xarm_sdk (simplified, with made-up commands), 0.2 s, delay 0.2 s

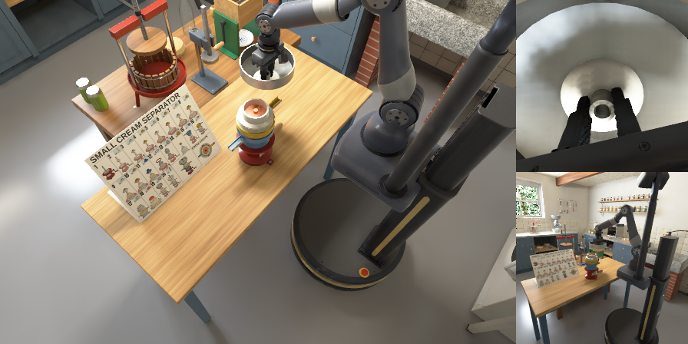R 498 116 283, 1 0 -100, 1 100 0, 26. Base. Camera -66 838 1155, 33 -39 -86, -76 -65 1
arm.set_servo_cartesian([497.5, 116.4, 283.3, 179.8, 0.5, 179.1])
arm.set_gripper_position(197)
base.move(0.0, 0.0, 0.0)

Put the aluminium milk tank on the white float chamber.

arm.set_servo_cartesian([460.3, 201.2, 321.3, 179.5, 0.1, 179.2])
arm.set_gripper_position(98)
base.move(0.0, 0.1, 0.0)
